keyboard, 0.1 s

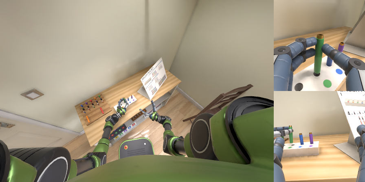R 97 832 362, -58 -26 77, 80 0 60, 126, tips 0 -75 146, 12 74 147, -12 74 147. L -131 833 426, 14 0 99, 99 1 -14, 8, tips 0 12 144, 12 -13 146, -12 -13 146. Base. Camera 940, 0 84 54, 100 0 0

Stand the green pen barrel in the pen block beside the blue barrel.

L> f2 w1 x8
